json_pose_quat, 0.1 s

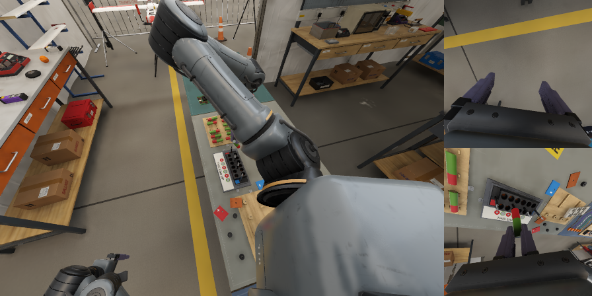R 137 -496 177, 3 43 -90, -80 55 23, 17. L 534 30 20, 0 0 -100, 0 100 0, 94. Base. Head -85 55. Camera 166 -72 716, 5 -57 -82, -100 -8 0
{"right": {"position": [0.137, -0.496, 0.177], "rotation": [0.112, -0.436, 0.873, 0.189], "gripper": 0.017}, "left": {"position": [0.534, 0.030, 0.020], "rotation": [0.000, 0.000, 1.000, 0.000], "gripper": 0.094}, "base": [0.000, 0.000, 0.000], "head": [-1.490, 0.964]}

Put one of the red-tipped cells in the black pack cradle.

{"right": {"position": [0.116, -0.471, 0.170], "rotation": [0.181, -0.461, 0.845, 0.202], "gripper": 0.000}, "left": {"position": [0.533, 0.030, 0.020]}, "head": [-1.488, 0.964]}
